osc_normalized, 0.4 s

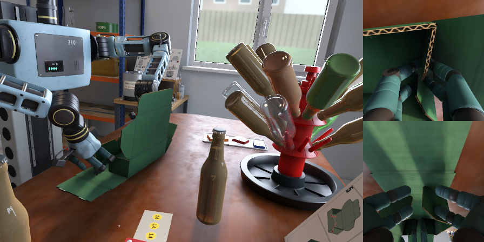R 416 -148 777, 0 42 -91, -100 0 0, 34, tips 19 -25 110, 19 25 109, -19 26 110, -19 -25 109. L 442 96 770, 10 -1 -100, 11 99 0, 0, tips 21 6 131, 19 -8 131, -19 -10 130, -19 6 131. Base. Camera 907 -622 1136, -41 87 -29, 89 44 7

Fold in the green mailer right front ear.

[0.006, 0.245, -0.019, -0.009, 0.143, 0.068, 0.40, 0.000, 0.000, 0.000, 0.000, 0.000, 0.000, 0.000, 0.000, 0.000, 0.000, 0.000, 0.000, 0.000, 0.000, 0.000, 0.000, 0.000, 0.000, 0.99, 0.000, 0.000, 0.000, 0.000, 0.000, 0.000, 0.000, 0.000, 0.000, 0.000, 0.000, 0.000, 0.000, 0.000, 0.000]
